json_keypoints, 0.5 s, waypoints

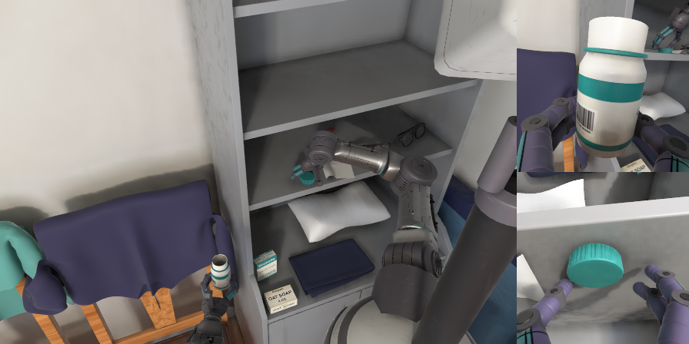R 327 -447 1118, 35 -35 -87, 71 71 0, 54, tips 0 -31 96, 8 39 97, -8 30 97. L 401 -86 1060, 34 -94 0, -94 -34 0, 33, tips 0 24 95, 8 -19 96, -8 -20 96. Camera 78 325 1798, 35 -68 -64, -90 -42 -4
{"right": {"points": [284.8, -404.9, 1222.0, 301.0, -473.2, 1117.9, 353.6, -420.8, 1118.2], "thumb": [0.0, -31.1, 96.0], "index": [7.6, 39.0, 96.9], "middle": [-7.6, 29.8, 96.8]}, "left": {"points": [359.9, 26.4, 1060.3, 376.0, -95.4, 1060.2, 425.5, -77.4, 1060.2], "thumb": [0.0, 24.4, 95.0], "index": [7.6, -19.5, 96.0], "middle": [-7.6, -19.5, 96.3]}}

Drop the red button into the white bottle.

{"right": {"points": [290.4, -423.7, 1223.5, 317.6, -505.3, 1134.3, 372.8, -484.1, 1153.4], "thumb": [0.0, -27.6, 96.0], "index": [7.6, 26.1, 96.9], "middle": [-7.6, 23.3, 96.8]}, "left": {"points": [360.0, 26.2, 1060.8, 383.0, -93.1, 1060.9, 418.6, -80.3, 1060.7], "thumb": [0.0, -8.2, 79.3], "index": [7.6, 8.6, 83.3], "middle": [-7.6, 7.7, 84.1]}}
